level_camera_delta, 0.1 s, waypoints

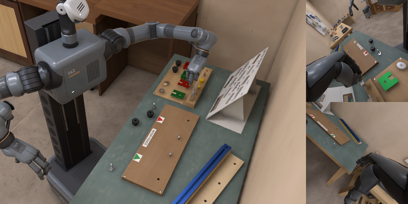R -386 996 660, 0 100 0, 95 0 -30, 96, tips 17 -13 122, 29 106 123, 6 107 125, -18 107 121. L 251 1031 1219, 0 100 1, 47 -1 88, 0, tips 17 -37 123, 24 -51 124, 6 -54 125, -14 -43 57. Camera 1179, 4 70 71, 100 -6 0

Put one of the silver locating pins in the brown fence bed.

R500501500500500500500t500500500i500500500m500500500r500500500 L494526400499521500500t501492498i500503499m500505498r500501501
